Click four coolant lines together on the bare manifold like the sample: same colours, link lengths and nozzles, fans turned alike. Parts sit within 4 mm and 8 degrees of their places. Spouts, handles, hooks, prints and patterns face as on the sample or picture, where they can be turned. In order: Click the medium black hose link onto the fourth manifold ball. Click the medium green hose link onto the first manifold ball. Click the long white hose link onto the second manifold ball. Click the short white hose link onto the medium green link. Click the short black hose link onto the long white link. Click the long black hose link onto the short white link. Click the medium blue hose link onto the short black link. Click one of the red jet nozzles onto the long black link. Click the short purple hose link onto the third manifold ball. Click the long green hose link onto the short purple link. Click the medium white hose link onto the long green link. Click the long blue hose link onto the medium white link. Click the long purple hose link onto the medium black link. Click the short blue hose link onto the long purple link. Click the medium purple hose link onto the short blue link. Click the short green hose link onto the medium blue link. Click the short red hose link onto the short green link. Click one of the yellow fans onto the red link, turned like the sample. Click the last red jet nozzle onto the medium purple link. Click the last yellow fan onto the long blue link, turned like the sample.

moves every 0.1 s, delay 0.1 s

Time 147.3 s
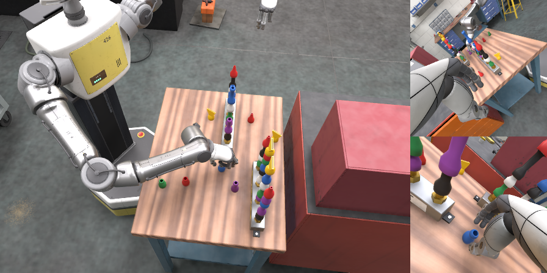C556 R514786407500600500600500496042t514521634i526580635m507580635r489543571e412725365 L561723552500600500529500596042t514479634i526420635m506420635r489457571e489662597

R498514500t501504500i500496500m500495500
R499507500
Ri500496500m500495500
Rt500503500i500496500m500495500
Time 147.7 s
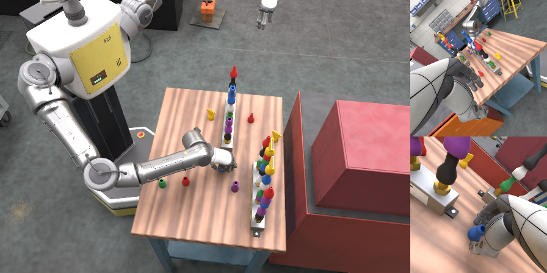C556 R514792407500600500600500496036t514524634i526577635m507576635r489543571e412729367 L561723552500600500529500596042t514479634i526420635m506420635r489457571e489662597

Ri500496500m500495500
Rt500503501i500496500m500495500
Rt500503500i500496500m500495500
Rt500499500i500496500m500499500
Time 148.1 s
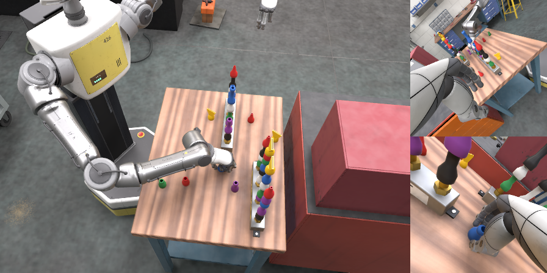C556 R514792407500600500600500496028t515527634i526572635m507570635r489543571e412729367 L561723552500600500529500596042t514479634i526420635m506420635r489457571e489662597

Ri500496500
Ri500495500
Rt500502500i499500500m500499500
R498497500t501508499i499499499m500496499r500500499
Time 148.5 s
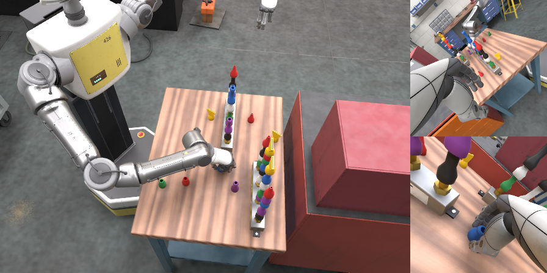C556 R514792407500600500600500496028t514525634i526568635m507569635r489543571e412729367 L561723552500600500529500596042t514479634i526420635m506420635r489457571e489662597

R498489500t501511498i499498499m500495498r500500497
R499478500t501508498i500497499m500496498
R499465501t500508498i500496499r500500497e504486496
R499457503t500509498i500495498m499495498r500500497
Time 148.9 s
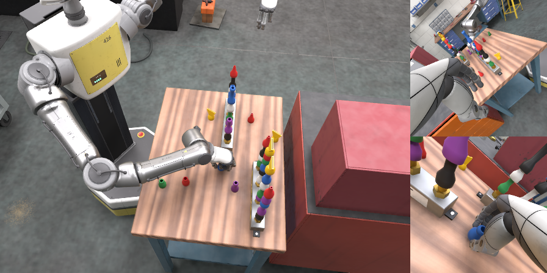C556 R514788407500600500600500496025t515527634i525569635m507568635r489543569e413726366 L561723552500600500529500596042t514479634i526420635m506420635r489457571e489662597

R500452506t500509498r500500497
R501449510t500511498i499495499m499494498r500500497
R502449513t500512498i499495499m500494498r500501497
R503451517t500512498r500501497
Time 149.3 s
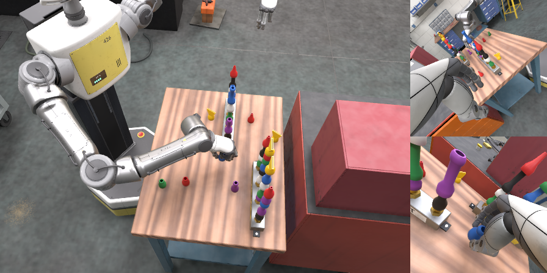C556 R514770410500600500600500496024t515527634i526568635m506568635r489544565e415717364 L561723552500600500529500596042t514479634i526420635m506420635r489457571e489662597

R504454521t500513497i499494498r500501497e519477510
R505455525t500513497m500493498e520480513
R505458529t500513497i499493498r500501498
R506461532t500513497
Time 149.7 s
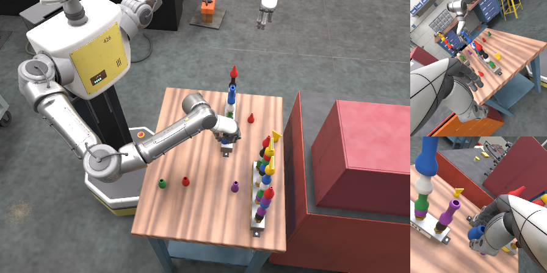C556 R517750418500600500600500496024t515528634i526568635m507568635r489545562e421707366 L561723552500600500529500596042t514479634i526420635m506420635r489457571e489662597

R507469533t500514497r500502499
R506479531t500514497
R504494523t500514497
R502504514t500513497
